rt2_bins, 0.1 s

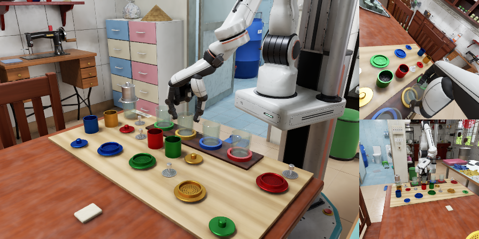R 501 57 842, 0 0 -100, 70 -71 0, 33, tips 22 30 177, 21 105 178, 9 64 89, -14 61 79, -31 59 72. Camera 902 832 1189, -41 -83 -38, -90 44 -1

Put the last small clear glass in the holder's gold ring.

0 128 128 128 128 128 128 191 128 127 128 128 130 128 128 128 128 128 128 128 128 128 128
